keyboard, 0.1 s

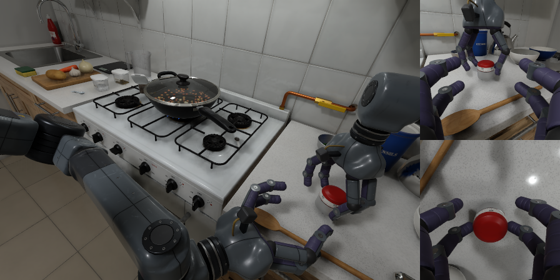R 329 384 327, 0 100 0, -19 0 98, 82, tips 22 -51 176, 22 50 176, -22 37 175, -22 -37 175. L 201 343 240, 89 0 46, 46 0 -89, 91, tips 22 55 176, 22 -55 176, -22 -54 176, -22 54 176. Camera 1352, 4 58 81, 100 -8 0

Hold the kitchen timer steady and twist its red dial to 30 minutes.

R> z46 thumb 0 -8 0 index 0 9 0 middle 0 15 4 ring 0 -14 4 L> x1
